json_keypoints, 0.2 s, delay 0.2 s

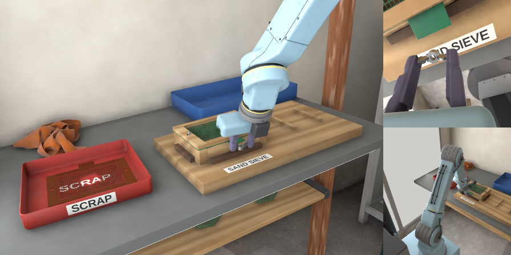R 555 121 885, 36 -8 -93, -21 -98 0, 32. Camera 3 541 1230, 82 -41 -40, -48 -88 -7
{"arm": {"points": [511.7, 130.3, 995.9, 561.0, 146.1, 884.6, 549.9, 95.1, 884.7]}}

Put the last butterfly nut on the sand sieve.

{"arm": {"points": [526.9, 152.1, 1033.9, 575.4, 165.4, 922.4, 565.3, 119.2, 922.5]}}
